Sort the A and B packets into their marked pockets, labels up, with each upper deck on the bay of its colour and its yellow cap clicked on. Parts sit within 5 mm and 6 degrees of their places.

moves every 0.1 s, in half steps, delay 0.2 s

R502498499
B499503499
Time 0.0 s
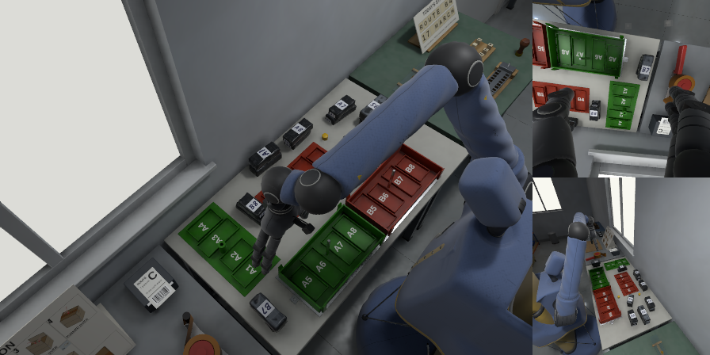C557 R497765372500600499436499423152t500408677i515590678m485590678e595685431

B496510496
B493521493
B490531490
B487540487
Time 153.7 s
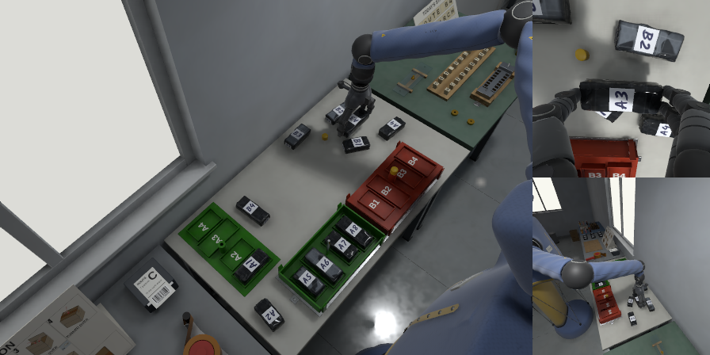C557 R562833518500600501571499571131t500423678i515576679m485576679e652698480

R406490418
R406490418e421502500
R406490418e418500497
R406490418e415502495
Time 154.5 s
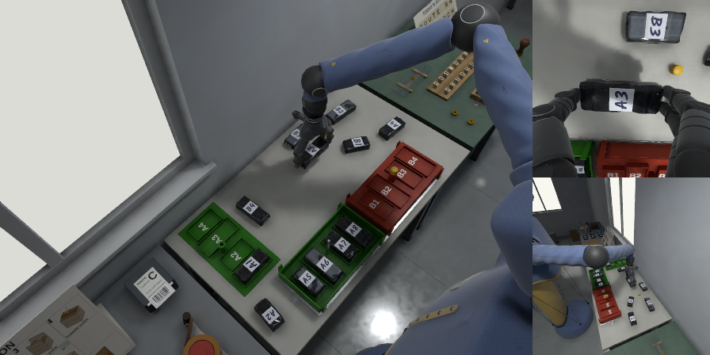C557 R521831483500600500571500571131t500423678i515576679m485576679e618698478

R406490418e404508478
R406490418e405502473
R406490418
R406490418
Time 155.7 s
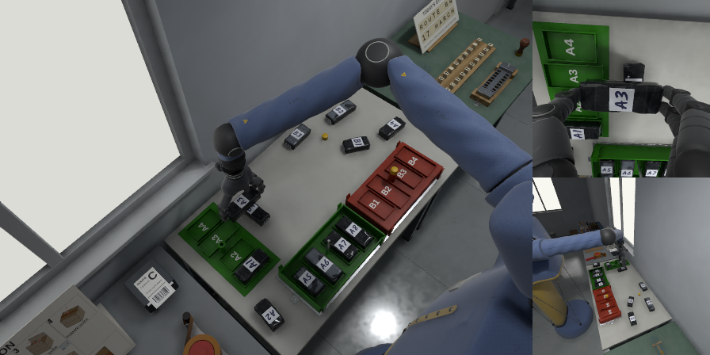C557 R461827433500600500571500571131t500423678i515576679m485576679e561702456

R429518438e431520439
R449528452
R473542473
R489546489
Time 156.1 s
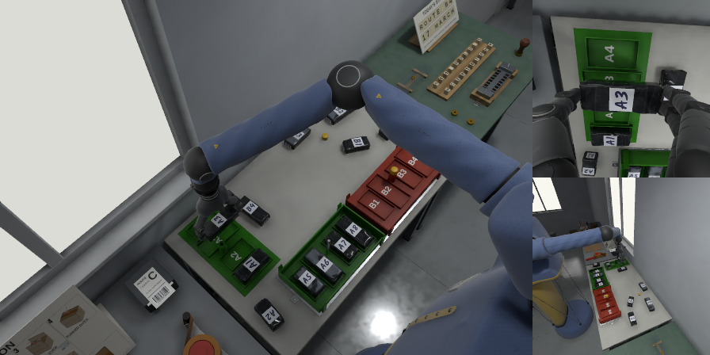C557 R443832417501600500571499571131t500423678i515576679m485576679e541707439

R499542496
R500528497
R501512499
hold
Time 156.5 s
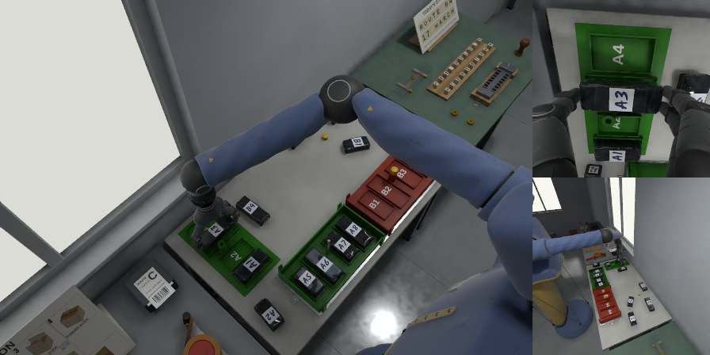C557 R441841416500600500571500571131t500423678i515576679m485576679e538713437

hold
hold
hold
R500500497
R503502494500498500500
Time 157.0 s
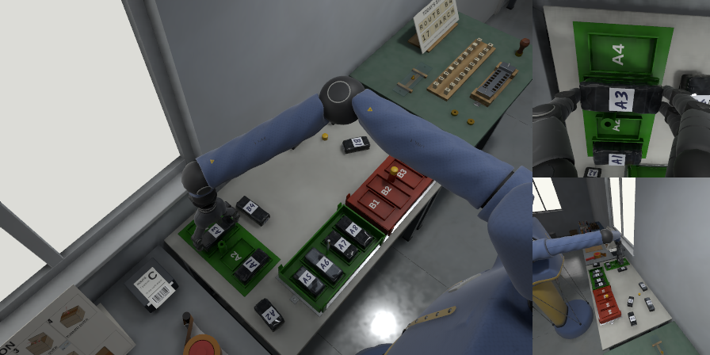C557 R441842416500600500570500571131t500423678i515576679m485576679e538713437

R504504493
R503506494
R501508496
R500508497
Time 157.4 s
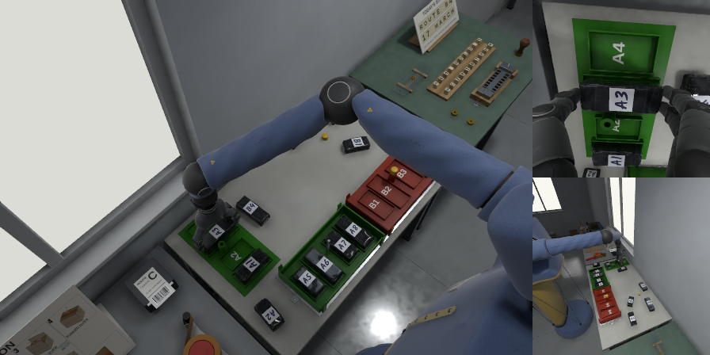C557 R441843415500600500570500572131t500423678i515576679m485576679e539714437

R500508497
R500508497
R500506497t500504501i500497501m500496501
Rt500501500i500500501m500500501
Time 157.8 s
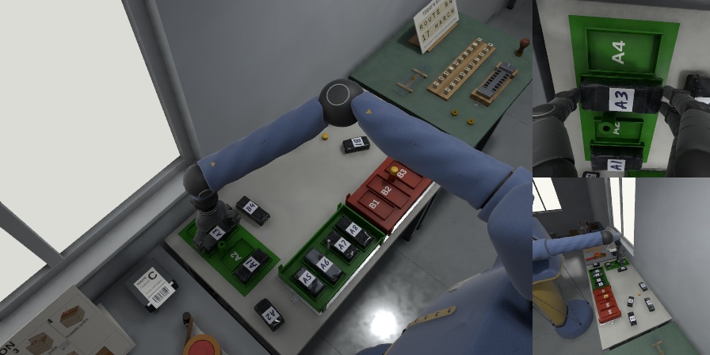C557 R441846415500600500570500572131t500423678i515576679m485576679e538715437

Rt500499500i500502500m500502500
Rt500497500i500502500m500502500
Rt500498500
hold
Ri500499500
Ri500499500
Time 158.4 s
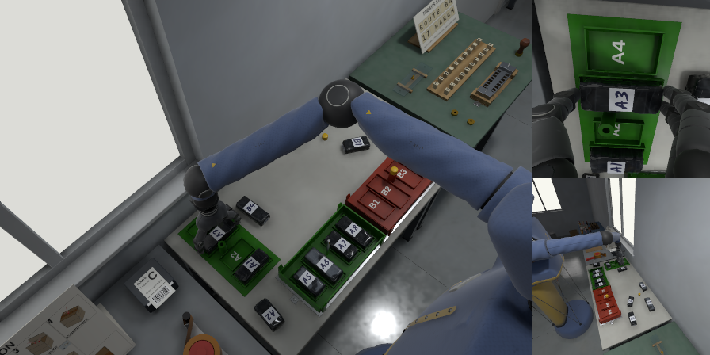C557 R441846415500600500570500572136t500420678i515579679m485579679e538716437

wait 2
R500484497
R500470497499502499500
R503460494499518499500t500499500
R506456489500538500500t500503499i500499499m500498499
R506458483500560500500t500511499i500491499m500490499
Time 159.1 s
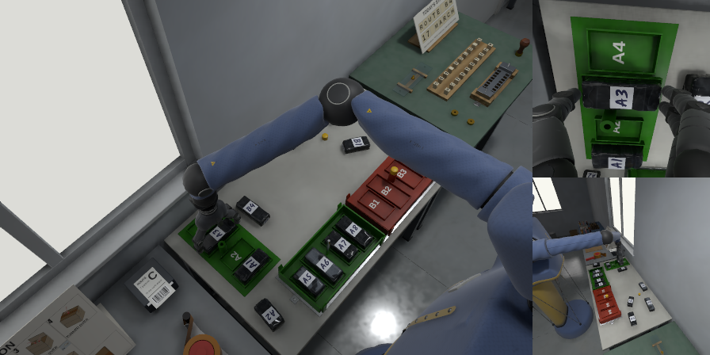C557 R441843415500600500570500571136t500420677i515578679m485579679e539714437

R508466480501574499500t500511499i500490499m500490499
R508476477501580499500t500509500i500489500m500489500
R508478475500582500500t500505500i500488500m500488500
R507480476500578500500t500504500i500488500m500488500
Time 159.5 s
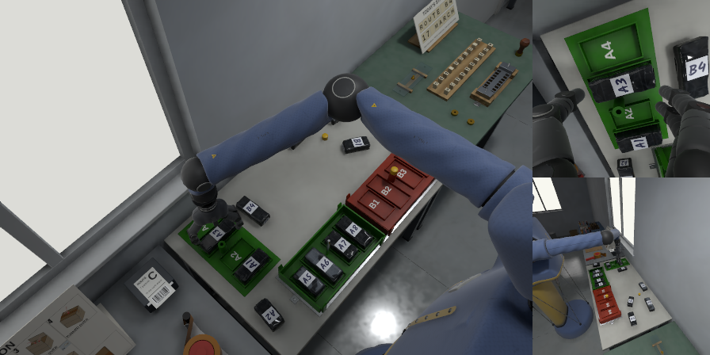C557 R443835412500600500593500536119t500429677i515570678m485571678e541714440

R507482479499578499500t500505500i500489500m500488500
R508488477499578499500t500507500i500488500m500488500
R507490479501576499500t500508500i500488500m500488500e487450490
R506498480501564499500t500509500i500488500m500488500e482430484
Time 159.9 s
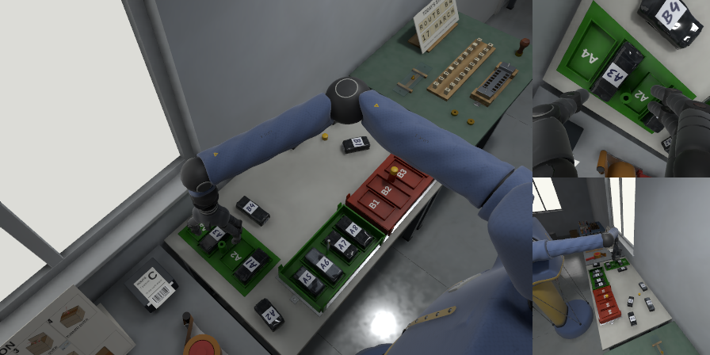C557 R445831407500600499595500469097t500436677i515556678m485555678e543720442

R504502484500548500500t500509500i500488500m500488500e489456486
R506516489499528499500t500509500i500488500m500488500e490484490
R501516499t500511500i500488500m500488500e490490490
R499510499t500512500i500489500m500489500e491496492
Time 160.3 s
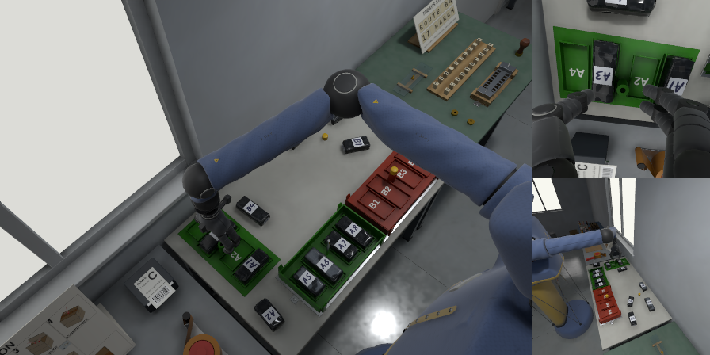C557 R446832403500600500573500431072t500446677i515541678m485541678e541709439

Rt500512500i500495500m500495500
Rt500512500i500496500m500496500
R501496499t500504500i500499500m500499500
Rt500502499i500496499m500496499
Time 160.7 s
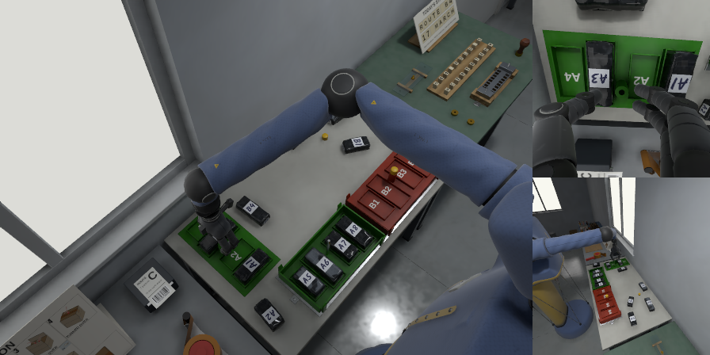C557 R446834403501600499572499430047t500460677i515530678m485530678e540708438

Rt500506500i500499500m500499500
Rt500505499i500498499m500498499
Rt500501500i500501500m500501500
Rt500501500i500499500m500499500
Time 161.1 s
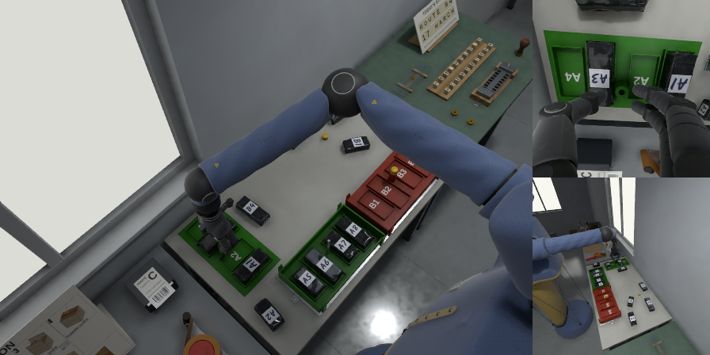C557 R446834404500600499572499430040t500465676i515528678m485528678e540708439

R500504497i500501501m500501501
R499512499501500501500t500502500i500499500m500499500
R497520497i500501500m500501500
R497524497t500501500
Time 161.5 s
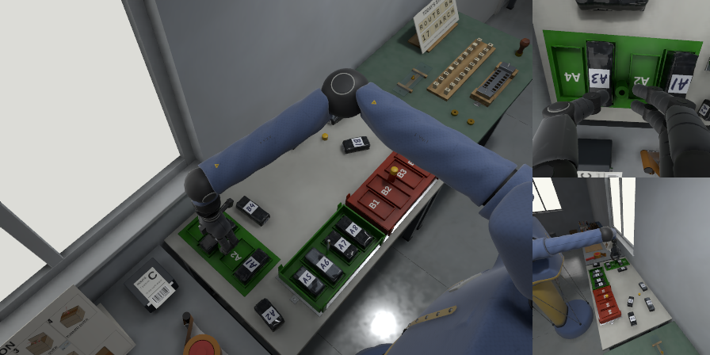C557 R446835404500600500572500430037t500469676i515528678m485528678e540709439

R500526497
R500524497501502501500t500502500i500498500m500498500
R500518497t500504500i500495500m500495500
R501516496
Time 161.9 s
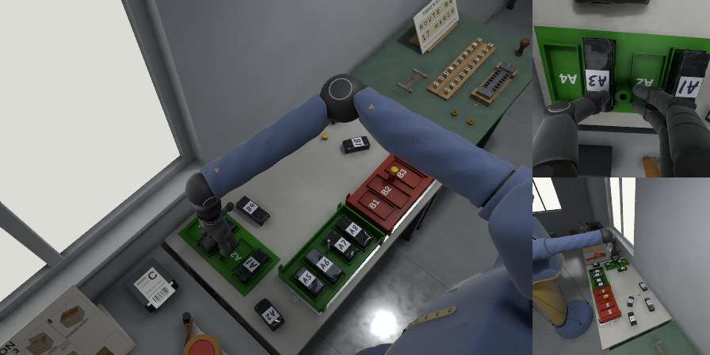C557 R445840404500600500572500430036t500470676i515528678m485528678e539712438

R501516496t500503501i500495500m500496500
R503518494t500503501i500495500m500496500
Rt500503501i500495500m500496500
R504520496t500503501i500501500m500495500
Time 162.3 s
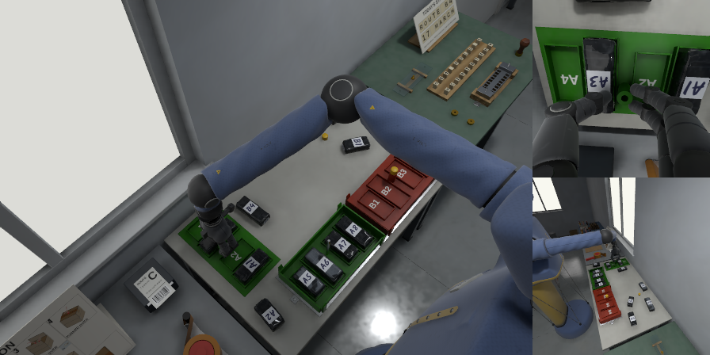C557 R445841404498600502571503430028t500473676i515524678m485523678e539713438

Ri500501500m500501500
R503518494497498494500t500503501m500501500
R503516494497500489500t500503501
R501516493499500482500t500504501
R503516492500500477500t500499500i500498499
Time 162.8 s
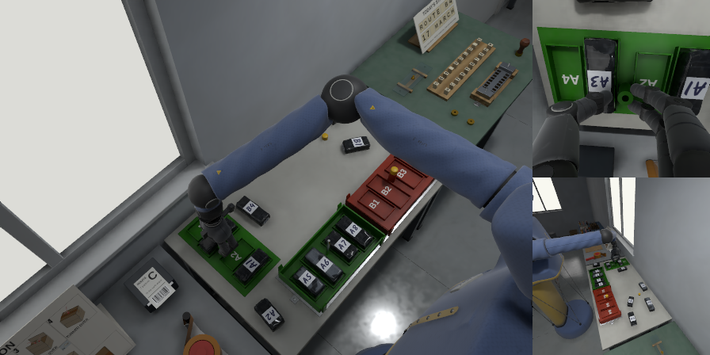C557 R445841404498600502571503430027t500474676i515524679m485523678e539713438

R503514492501500476500t500503499i500494498m500495498e443498432
R504504493500498480500t500510497i500489497m500490497e453482442
R506490494t500517495i500484495m500486495e476482468
R506458497t500516494i500484494m500486495e491470486
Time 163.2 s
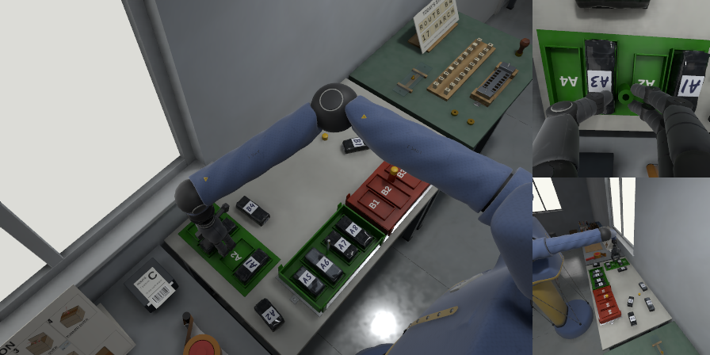C557 R444840404509600504571497429027t500474675i515525679m485523678e531711429

R504422499t500515495i500485495m500489497e499444493
R507406496499504499500e503422492
R514414494501508499500m500493498e508432497
R530432496501514499500t500506498i500493498m500493498e521448513
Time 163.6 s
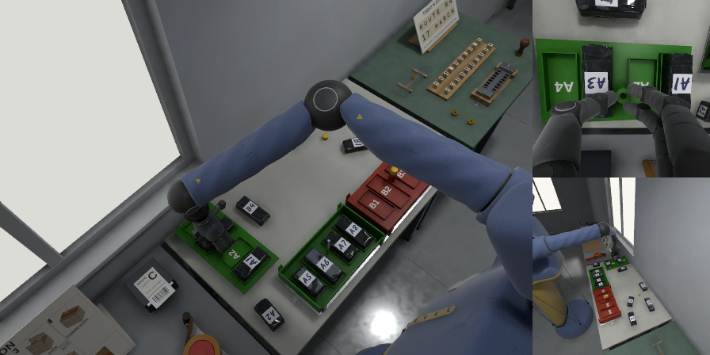C557 R445833404513599504571493430007t500485673i515516676m485512675e529702426

R545442497499522499500t500489507i500508505m500507505e533442524
R538466498499520499500t500492507i500505505m500504505e524464518
R517486497t500495505i500503503m500502503e508488506
Rt500502501i500497501m500497501
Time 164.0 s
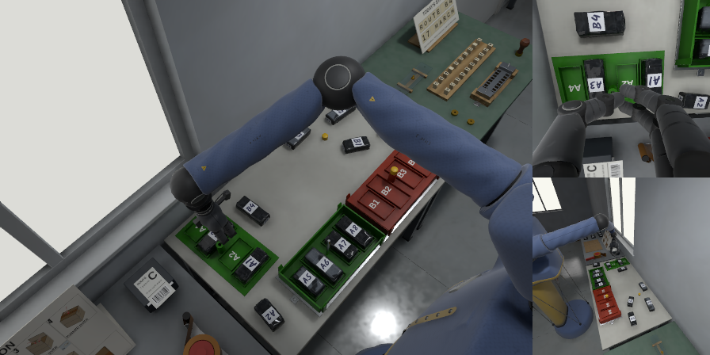C557 R451817403514599503563493423000t500492671i515507674m485507675e535686429

Rt500505500i500496500m500496500
R500498497500498500500t500496500i500505500m500506500
R500500497501492501500t500486500i500515500m500516500
R497506497500482503500t500482500i500519500m500518500
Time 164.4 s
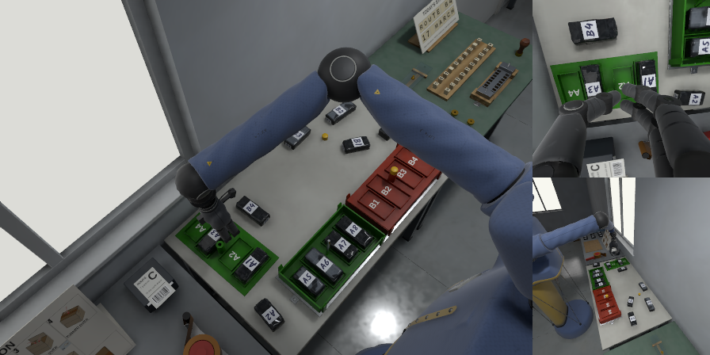C557 R453815403514599502560493420000t500489676i515509678m485508678e536684430

R494514497500466503500m500514500
R492520497499450504500i500507500
R490524496497438506500
R489528497497430506500t500499500
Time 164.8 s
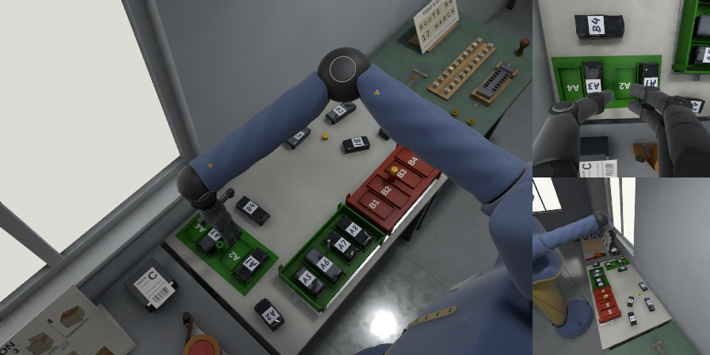C557 R452818403512599504574494433032t500472676i515527678m485526678e535683428

R487530499494424506500e493490487
R486532497494420506500e496498493
R486530497494424506500e503524511
R489530497493428504500e501530513
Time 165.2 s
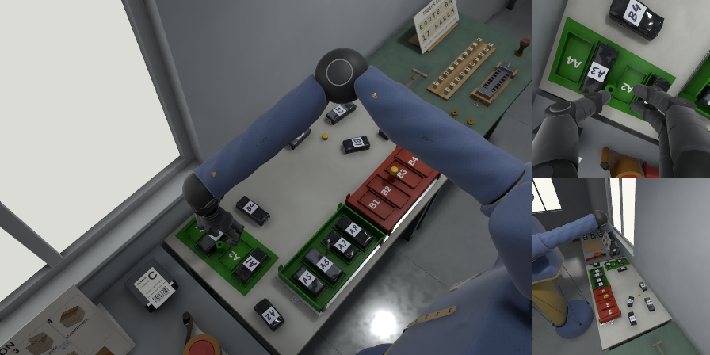C557 R449824403505600505598496483035t500471677i515528678m485528678e534681426

R489526500494434503500e499524507
R490520499494444503500e500532511
R494514497496460501500e501526510
R497508497497474500500e496518501
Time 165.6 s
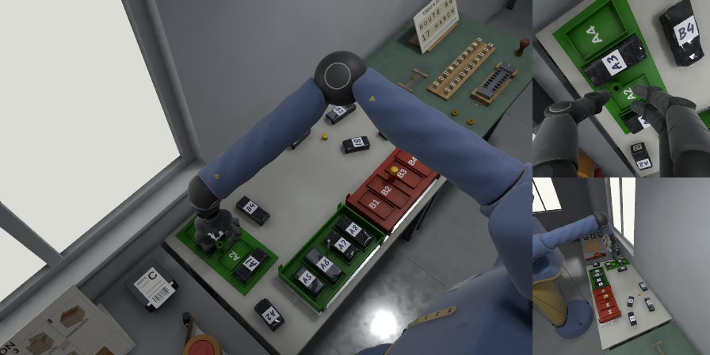C557 R446831403501600502594499535035t500471677i515528678m485528678e534687428

R497502497e496510499
Re497504497
hold
hold
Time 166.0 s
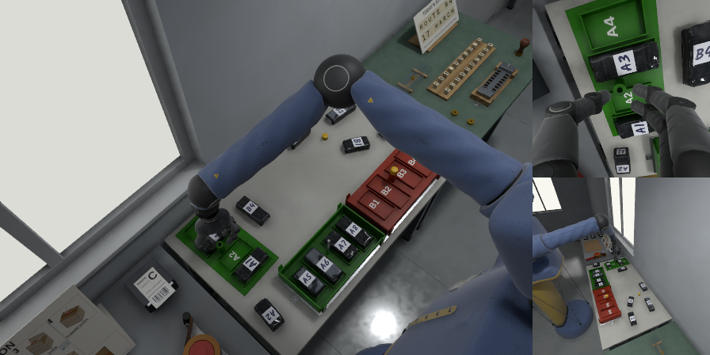C557 R445833403500600500587500550035t500471677i515528678m485528678e534688428

hold
R497506497500498500500
R494514497500496500500
R494522497e496536504
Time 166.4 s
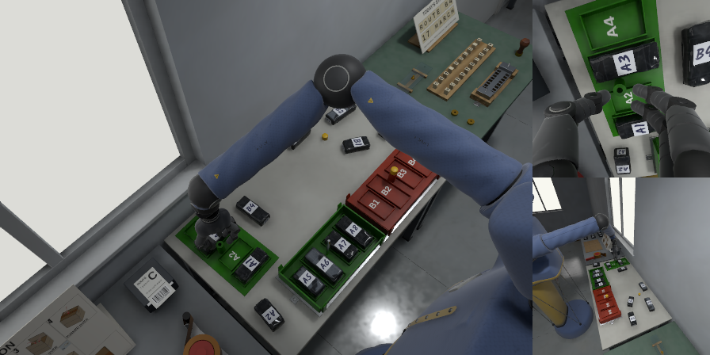C557 R445833403500600500587500550035t500471677i515528678m485528678e534688428

R496526496501498501500e499556513
R497526497
R499522499
R500516497
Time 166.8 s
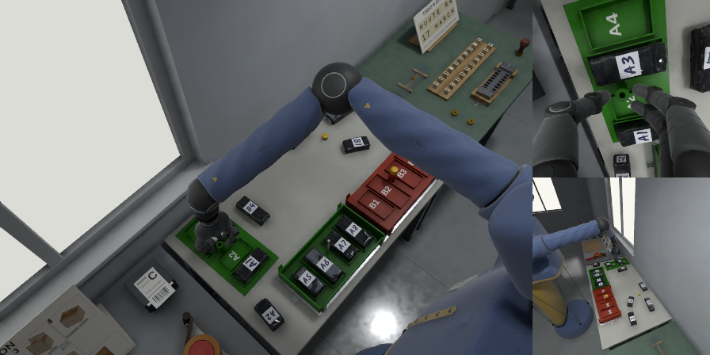C557 R444839402500600500586500552035t500471677i515528678m485528678e533694429

R501512496
R500508497
R501506499
hold
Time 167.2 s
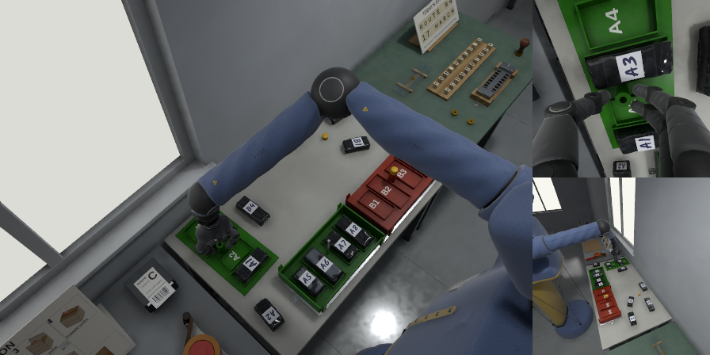C557 R444843402500600500586500552035t500471677i515528678m485528678e533698429

hold
Rt500504500i500496500m500496500
Rt500505500m500495500
Rt500505500i500495500m500495500
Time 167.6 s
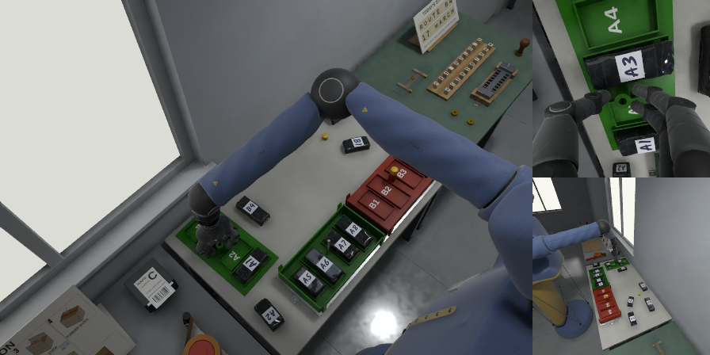C557 R444843402500600500586500552033t500471676i515527678m485527678e533699429

Rt500505500i500495500m500495500
Rt500505500i500495500m500495500
Rt500505500i500495500m500495500
Rt500505500i500495500m500495500
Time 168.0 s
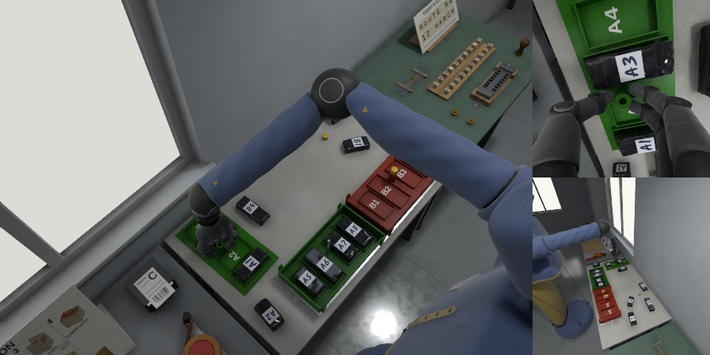C557 R444843402500600500586500552021t500478676i515521678m485521678e533699429

Rt500499500i500495500m500495500
Rt500499500i500501500m500495500
Rt500505498i500497499m500497499
Rt500515495i500492497m500493497
Rt500517494i500489496m500492496
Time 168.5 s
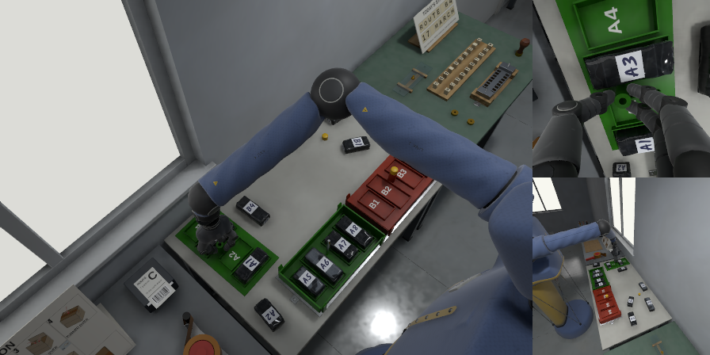C557 R444843402500600500586500552016t500479677i515518678m485516679e533699429

Rm500491496
R500496497500500497500i500488496m500490496
R499494499500500494500
R499494499503500492500e482512479
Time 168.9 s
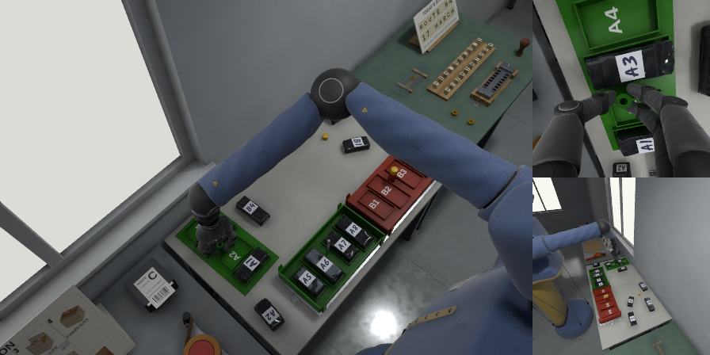C557 R444843402500600500586500552012t500482676i515518678m485516678e532699429

R499492499503500489500t500515494i500487495m500489496e479520476
R496490496503498489500t500516493i500486494m500488495e477524475
R499486496503500489500t500518492i500484494m500486494e476518470
R501482496t500519492i500483493m500485494e483504477
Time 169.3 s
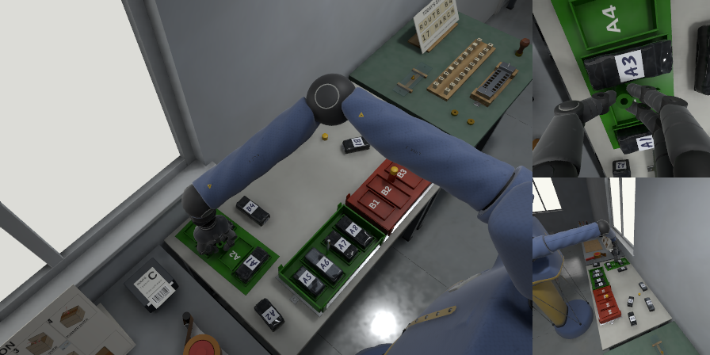C557 R444843403507600501585493552012t500483676i515518678m485516678e529702425

R500478497501500496500t500518492e493500490
R501476499e496494493
R501478499
R501484499
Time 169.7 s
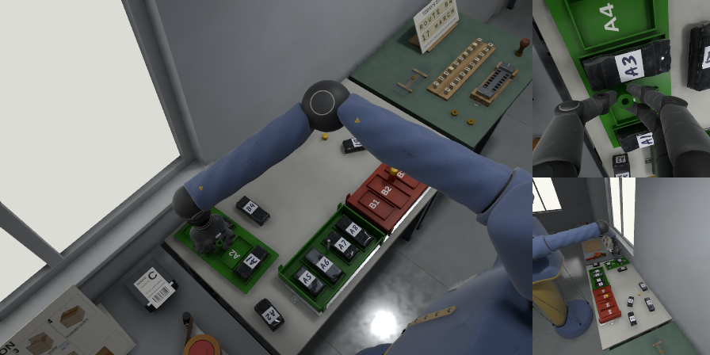C557 R444840402511599502585489552011t500483676i515518678m485516678e527701423

hold
hold
hold
hold
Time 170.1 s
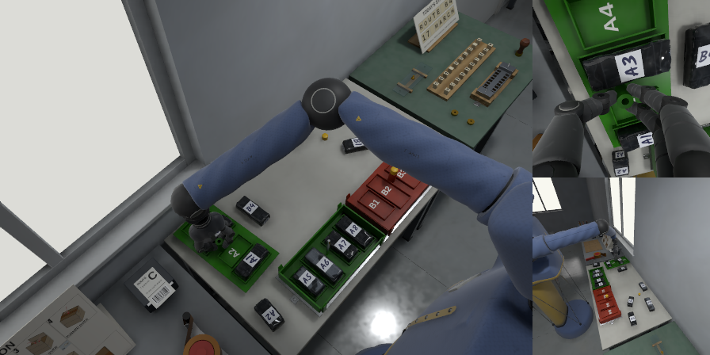C557 R444838402512599502585489552011t500483676i515518678m485516678e527699423

R501480499
R503462497
R507434499501502499500
R516412499501508499500
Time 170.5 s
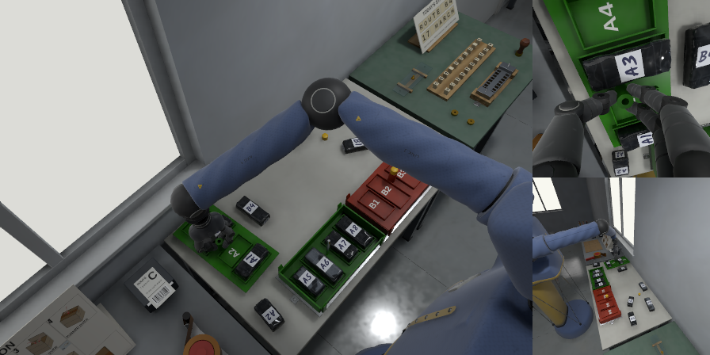C557 R444836402511599502585489552011t500483676i515518678m485516678e528697423

R528398497500516500500
R547400496499524499500
R564414496500532497500
R574430497500538497500e557452545
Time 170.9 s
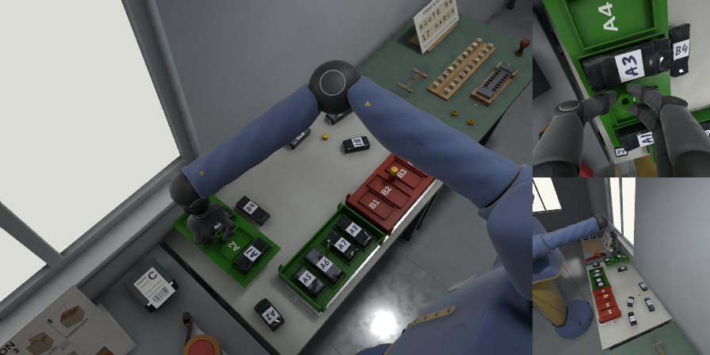C557 R448818402511599502589489544011t500483676i515518678m485516678e536684430

R581450496500544497500e559450542
R585464494500546497500e562470548
R585478491499546496500e562500556
R585486494499546496500e564512558
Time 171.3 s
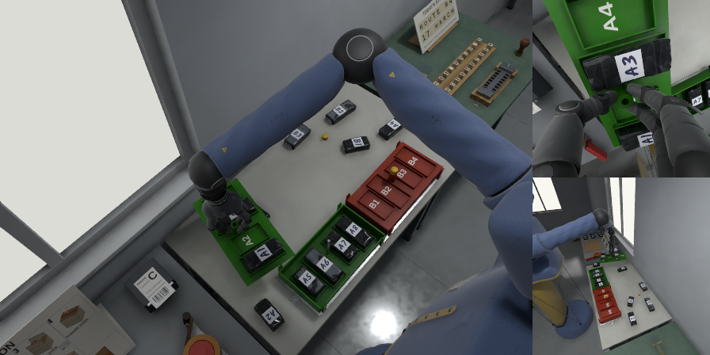C557 R464804401511599499598490516011t500483676i515518678m485516678e550675441

R583496496500544497500e565516556
R583500493499544499500e567522555
R585500491497546497500e565524551
R585500491499546496500e571520551
